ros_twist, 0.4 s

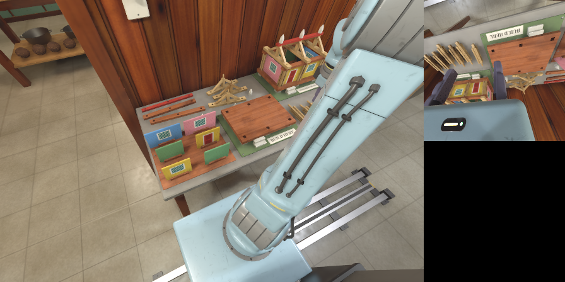R 281 -346 216, 0 0 -100, 0 100 0, 72. Base. Camera 6 154 626, 53 -24 -81, -42 -91 0

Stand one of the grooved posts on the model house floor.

twist: {linear: {x: 0.000, y: 0.000, z: -0.018}, angular: {x: 0.00, y: 0.00, z: 0.00}}
gripper: {position: 0.072}
cmd_vel: {linear: {x: 0.000, y: 0.000}, angular: {z: 0.000}}
